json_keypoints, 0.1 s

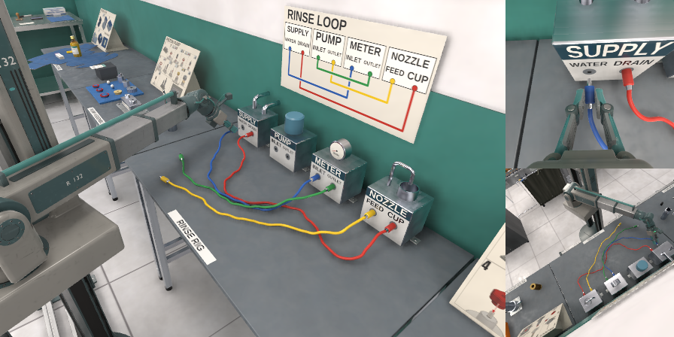R -43 897 68, 19 65 -74, 96 -28 0, 16. Base. Camera 800 -63 726, -50 66 -56, 79 61 0
{"arm": {"points": [-66.0, 818.6, 156.0, -60.8, 901.7, 67.8, -25.9, 891.5, 67.7]}, "base": [0.0, 0.0, 0.000]}

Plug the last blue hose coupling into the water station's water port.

{"arm": {"points": [-63.3, 822.5, 155.6, -50.5, 903.4, 67.3, -30.9, 897.7, 67.2]}, "base": [-0.2, 0.1, 0.000]}
